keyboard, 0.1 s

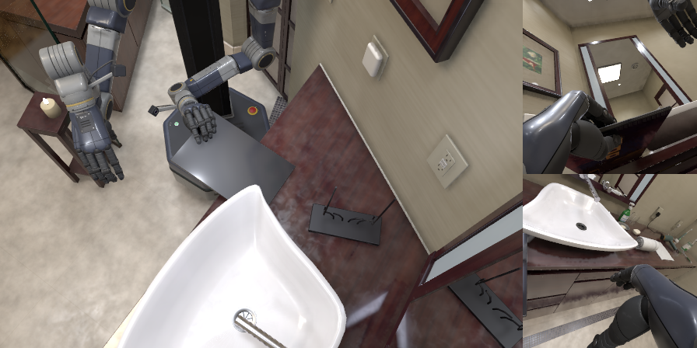R -343 852 466, 10 99 -5, 27 -7 -96, 96, tips 15 -12 123, 21 106 124, 4 106 125, -13 107 122, -28 104 102. L -167 991 595, 39 18 -90, -17 98 12, 1, tips 16 -36 124, 24 -51 126, 4 -53 125, -12 -54 121, -28 -52 110. Camera 1873, 0 90 44, 100 0 0

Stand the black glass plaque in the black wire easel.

L> r18 i2 j3 x1 middle 0 -1 0 little 1 1 0
